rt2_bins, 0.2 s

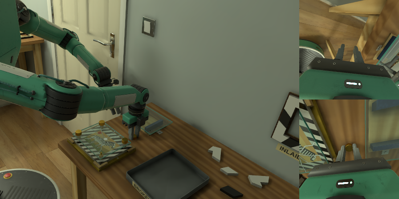R 658 37 816, 0 0 -100, 67 75 0, 24. L 540 273 774, 43 -28 -86, 72 -47 51, 30. Base. Camera 713 -883 1529, 0 87 -49, 99 6 10

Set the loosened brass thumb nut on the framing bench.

0 128 129 128 128 128 128 167 128 128 128 128 128 128 186 128 128 128
